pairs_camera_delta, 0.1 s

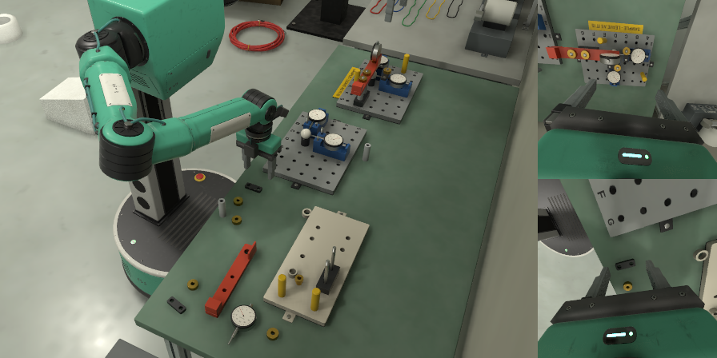R -26 -27 1389, 0 71 71, 84 38 -38, 66. L 394 -524 1594, 0 71 71, 53 -60 60, 110. Base. Camera 1028, 0 -71 -71

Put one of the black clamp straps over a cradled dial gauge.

R: position x=-13 y=+13 z=+2 rotation rx=+0.0 ry=-3.9 rz=-3.8 | L: position x=+0 y=+0 z=+0 | base forward=+0 left=+0 turn_left=+0.0
